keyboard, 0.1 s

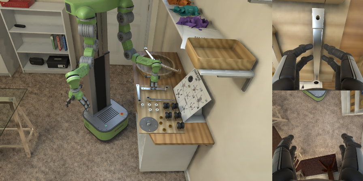R -344 1003 961, 0 100 0, 98 0 -19, 126, tips 18 -74 147, 18 74 147, -18 74 147, -18 -74 147. L 238 1150 1395, 0 100 0, -5 0 100, 26, tips 18 22 145, 18 -20 145, -18 -20 145, -18 19 145. Base. Camera 1978, 5 65 76, 100 -7 0

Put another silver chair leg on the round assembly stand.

L> f6 z7
